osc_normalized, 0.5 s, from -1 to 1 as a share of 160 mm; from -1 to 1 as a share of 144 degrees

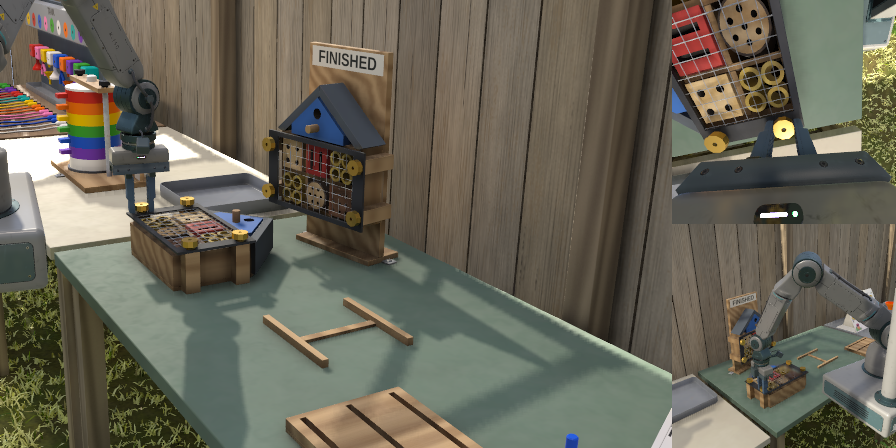R 379 371 95, 0 1 -100, -100 -3 0, 27. Base. Camera 120 -1332 597, 36 88 -30, 93 -37 3

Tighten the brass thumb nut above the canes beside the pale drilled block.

[0.001, -0.001, 0.006, 0.000, 0.001, -0.092, 0.69, 0.000, 0.000, 0.000]
